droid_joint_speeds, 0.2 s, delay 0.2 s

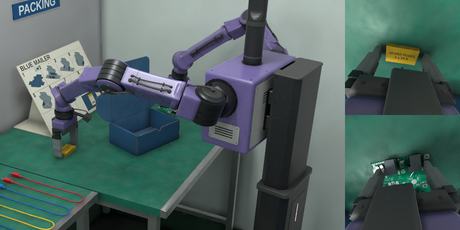R joints 123 44 29 96 -66 -52 67, 566 -327 27, 23 -5 -97, -22 -98 0, 94. L joints 108 25 35 63 -29 -71 49, 623 284 19, -1 0 -100, 21 -98 0, 94. Torso joints 705. Base. Camera -651 1523 929, 50 -76 -40, -83 -56 4

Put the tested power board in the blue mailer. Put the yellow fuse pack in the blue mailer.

[-0.03, 0.00, 0.02, -0.03, 0.02, -0.02, -0.02, 0.18, -0.02, -0.02, 0.01, -0.04, 0.02, -0.02, -0.01, 0.29, -0.001, 0.000, 0.000, 0.00]
